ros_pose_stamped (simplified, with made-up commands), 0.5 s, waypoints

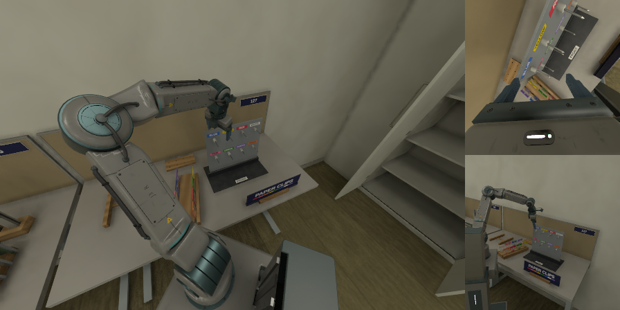R 227 -472 372, 17 -28 -94, -95 21 -23, 96. Base. Head -69 43. Camera -47 72 787, 26 -69 -68, -94 -35 0
pose: {position: {x: 0.2269, y: -0.4719, z: 0.3721}, orientation: {x: 0.607, y: -0.777, z: 0.165, w: 0.019}}
gripper: {position: 0.0962}
base: {forward: 0.0000, left: 0.0000, turn_left: 0.000}
head: {pan: -1.210, tilt: 0.747}

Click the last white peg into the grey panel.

pose: {position: {x: 0.2531, y: -0.4866, z: 0.3861}, orientation: {x: 0.424, y: -0.906, z: 0.017, w: 0.006}}
base: {forward: 0.0002, left: 0.0000, turn_left: 0.000}
head: {pan: -1.207, tilt: 0.747}
